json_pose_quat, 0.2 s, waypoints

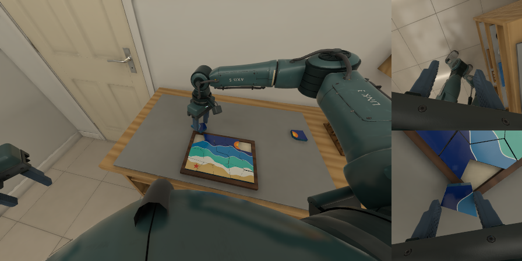R 505 -132 68, 0 -1 -100, -58 81 0, 52. L 304 347 148, 0 0 -100, 53 -85 0, 56. Base. Head -13 48. Camera 106 -18 485, 65 -15 -74, -22 -97 0
{"right": {"position": [0.505, -0.132, 0.068], "rotation": [0.003, 0.305, -0.952, 0.002], "gripper": 0.052}, "left": {"position": [0.304, 0.347, 0.148], "rotation": [0.002, 0.962, 0.274, 0.000], "gripper": 0.056}, "base": [0.000, 0.000, 0.000], "head": [-0.226, 0.836]}

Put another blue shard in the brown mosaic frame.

{"right": {"position": [0.490, -0.124, 0.069], "rotation": [0.002, 0.495, -0.869, 0.001], "gripper": 0.043}}
